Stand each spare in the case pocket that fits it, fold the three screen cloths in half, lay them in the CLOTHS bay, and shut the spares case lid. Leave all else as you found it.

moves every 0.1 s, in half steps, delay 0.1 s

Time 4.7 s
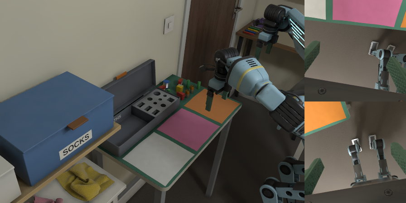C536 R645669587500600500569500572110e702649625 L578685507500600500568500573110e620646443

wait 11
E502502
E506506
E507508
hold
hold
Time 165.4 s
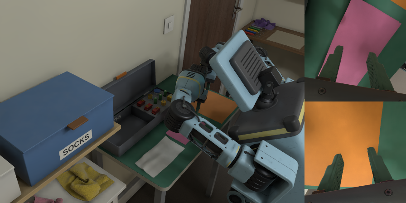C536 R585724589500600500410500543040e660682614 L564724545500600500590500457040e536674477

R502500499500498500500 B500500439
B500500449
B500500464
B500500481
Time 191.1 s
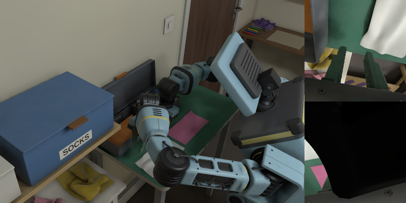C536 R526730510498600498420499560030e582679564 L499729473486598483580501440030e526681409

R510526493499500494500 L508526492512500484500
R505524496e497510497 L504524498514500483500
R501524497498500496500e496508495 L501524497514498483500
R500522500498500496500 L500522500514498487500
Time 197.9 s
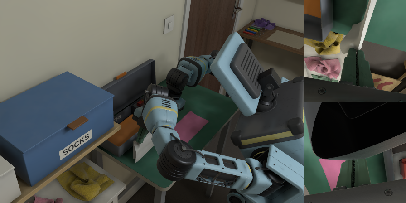C536 R525711512484599499420487559002e586669567 L497711475472594482580512441002e529668410

R483478516504500505500 L480480513
R489488509 L487488506502500504500
hold
hold
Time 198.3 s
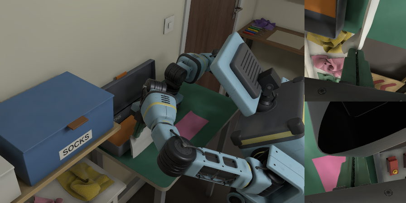C536 R523709513482598500421486559002e586668567 L496709476470594483579515441002e529667411

hold
hold
hold
hold
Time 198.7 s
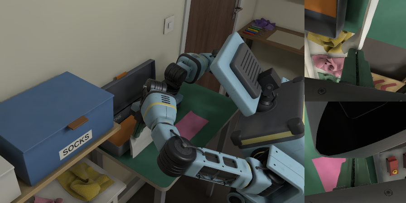C536 R523709513482598500421485559002e586668567 L496709476470594483579515441002e529667411

hold
hold
hold
hold
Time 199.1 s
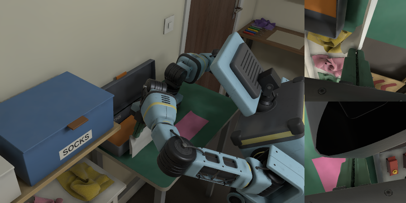C536 R523709513482598500421485559002e586668567 L496708476470594483579515441002e529667411

hold
hold
hold
hold
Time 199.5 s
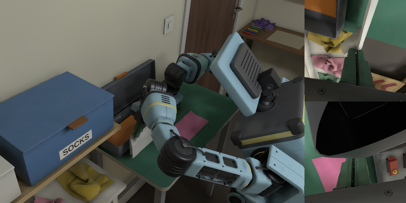C536 R523709513482598500421485559002e586668567 L496708476470594483579515441002e529667411

hold
hold
hold
hold
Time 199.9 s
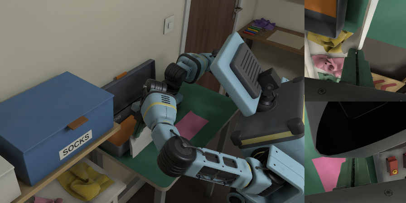C536 R523709513482598500421485559002e586668567 L496708476470594483579515441002e529667411

hold
R493506510503500501500 L492506506501500502500
R485510515503500503500 L483510512502500504500
R479514522504500505500 L476514519502498505500
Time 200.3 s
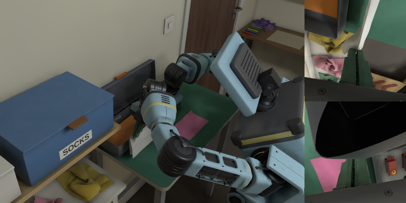C536 R522710514481598501421484559002e586669567 L494709478469594484579516441002e529668412

R475516527505500507500e499502503 L473516523504498505500
R471516528505502507500e502502504 L471518524505500507500
R471516528505502507500e499506503 L469518524503500507500
R471518528505500507500e500508504 L469518524503500507500
